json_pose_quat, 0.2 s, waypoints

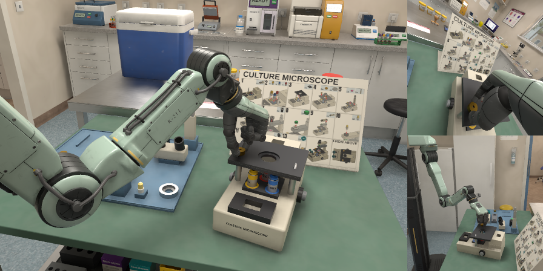R 480 -480 168, 1 -2 -100, 59 -81 2, 9, tips 14 36 148, 22 74 150, 8 54 84, -14 50 74. Camera -233 -366 561, 89 -2 -45, -1 -100 3
{"arm": {"position": [0.480, -0.480, 0.168], "rotation": [0.009, 0.951, 0.309, 0.002], "gripper": 0.009, "thumb": [0.014, 0.036, 0.148], "index": [0.022, 0.074, 0.150], "middle": [0.008, 0.054, 0.084], "ring": [-0.014, 0.050, 0.074]}}

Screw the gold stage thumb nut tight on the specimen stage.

{"arm": {"position": [0.479, -0.480, 0.169], "rotation": [0.009, 0.952, 0.306, 0.002], "gripper": 0.016, "thumb": [0.020, 0.030, 0.148], "index": [0.021, 0.080, 0.150], "ring": [-0.014, 0.050, 0.073]}}
